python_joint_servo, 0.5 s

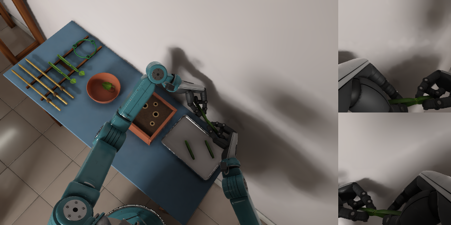R joints 56 20 -53 110 15 -49 110, 569 64 273, 22 91 -34, 97 -21 7, 0, tips 16 38 123, 16 56 125, 7 45 63. L joints 62 19 -10 71 84 -87 15, 593 123 277, -38 -77 -50, -89 45 -2, 0, tips 16 -35 124, 16 -53 126, 7 -45 62. Torso joints 258. Base. Camera 202 134 1100, 36 10 -93, 57 -81 13
right.servo_j([0.972, 0.352, -0.922, 1.919, 0.263, -0.853, 1.914])
right.gripper.move(0.000)
right.move_thumb(0.016, 0.038, 0.123)
right.move_index(0.016, 0.056, 0.125)
right.move_middle(0.007, 0.045, 0.063)
left.servo_j([1.078, 0.328, -0.181, 1.234, 1.465, -1.521, 0.258])
left.gripper.move(0.000)
left.move_thumb(0.016, -0.035, 0.124)
left.move_index(0.016, -0.053, 0.126)
left.move_middle(0.007, -0.045, 0.062)
torso.move(0.258)
base.move(0.000, 0.000, 0.000)

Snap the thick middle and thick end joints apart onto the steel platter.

right.servo_j([0.817, 0.312, -0.861, 1.870, 0.098, -0.610, 1.984])
right.move_thumb(0.016, 0.050, 0.119)
right.move_index(0.018, 0.044, 0.120)
left.servo_j([1.036, 0.294, -0.123, 1.160, 1.548, -1.509, 0.223])
left.move_thumb(0.018, -0.049, 0.119)
left.move_index(0.019, -0.038, 0.119)
left.move_middle(0.007, -0.045, 0.064)
